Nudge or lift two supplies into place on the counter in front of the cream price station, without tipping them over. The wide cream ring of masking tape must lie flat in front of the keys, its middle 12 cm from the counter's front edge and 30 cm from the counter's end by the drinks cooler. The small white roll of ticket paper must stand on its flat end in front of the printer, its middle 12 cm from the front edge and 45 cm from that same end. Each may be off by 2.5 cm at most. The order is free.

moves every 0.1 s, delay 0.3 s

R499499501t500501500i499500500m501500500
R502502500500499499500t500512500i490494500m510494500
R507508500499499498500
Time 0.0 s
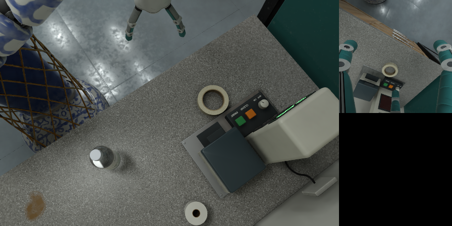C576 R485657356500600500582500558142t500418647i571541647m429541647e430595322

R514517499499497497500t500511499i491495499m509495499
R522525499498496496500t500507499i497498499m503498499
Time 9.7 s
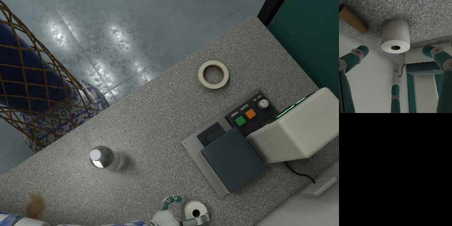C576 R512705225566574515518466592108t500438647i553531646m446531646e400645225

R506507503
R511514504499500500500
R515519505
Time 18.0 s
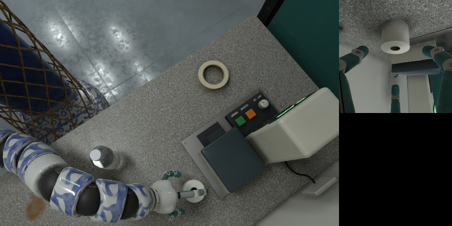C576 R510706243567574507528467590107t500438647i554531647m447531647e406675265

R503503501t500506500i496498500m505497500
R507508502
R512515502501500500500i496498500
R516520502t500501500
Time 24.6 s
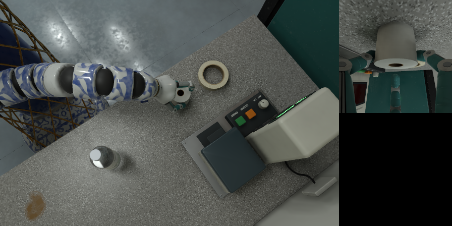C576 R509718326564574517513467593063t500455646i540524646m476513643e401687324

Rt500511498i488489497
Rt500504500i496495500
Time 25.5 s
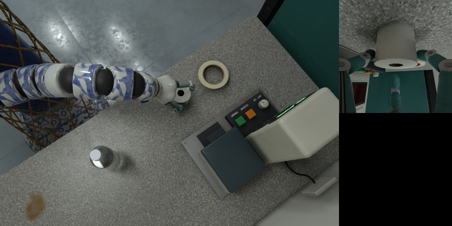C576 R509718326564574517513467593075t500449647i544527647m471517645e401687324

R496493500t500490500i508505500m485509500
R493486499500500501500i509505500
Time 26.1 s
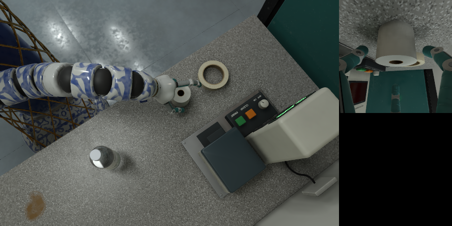C576 R507715326564575518513467593113t500435647i556532647m445532647e401685325

R496459500499500505500
R500458500499500504500
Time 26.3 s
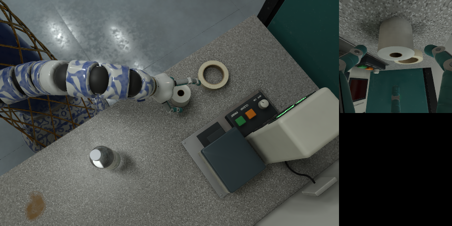C576 R506710326563576518513467594115t500435647i557533647m444533647e401682325

R502460501499500504500
R503461501499500504500
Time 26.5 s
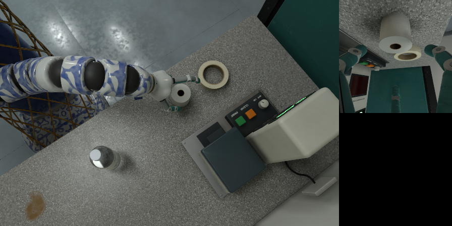C576 R505704325561577517514468594115t500435647i557533647m443533647e403678325

R502467501
R501471501499500503500
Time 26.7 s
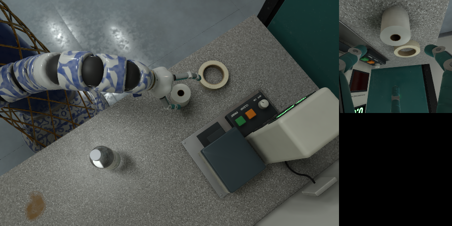C576 R505698325559579517515469594115t500435647i557533647m443533647e405673325

R501481501
hold
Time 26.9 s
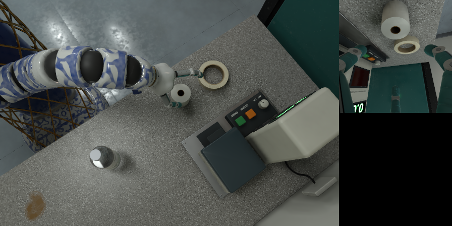C576 R505692326558580516515470594115t500435647i557533647m443533647e408668324

hold
R499498500
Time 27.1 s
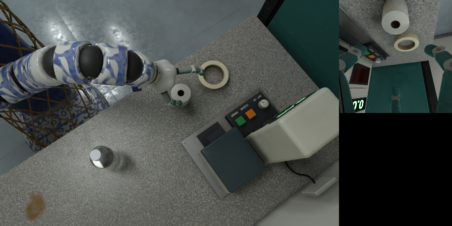C576 R506689326557581516516470594115t500435647i557533647m443533647e409665323

hold
hold
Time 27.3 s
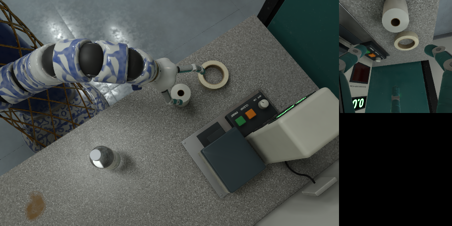C576 R506688326556581516516470594115t500435647i557533647m443533647e410664323

hold
hold
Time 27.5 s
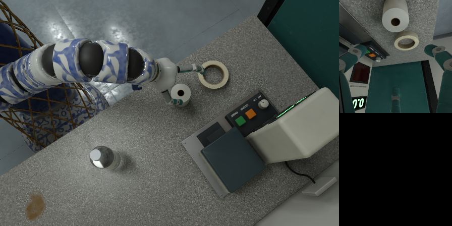C576 R506688326556581516516470594115t500435647i557533647m443533647e410664323

hold
hold
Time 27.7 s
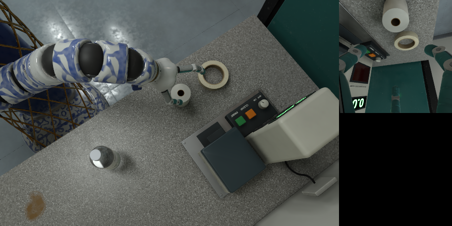C576 R506688326556581516516470594115t500435647i557533647m443533647e410664323

hold
hold
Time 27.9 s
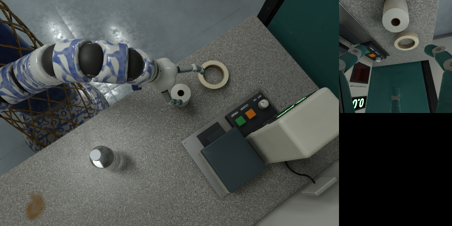C576 R506688326556581516516470594115t500435647i557533647m443533647e410664323

hold
hold
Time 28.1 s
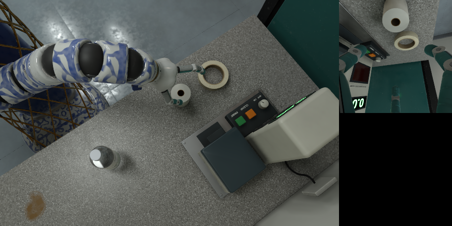C576 R506688326556581516516470594115t500435647i557533647m443533647e410664323

done
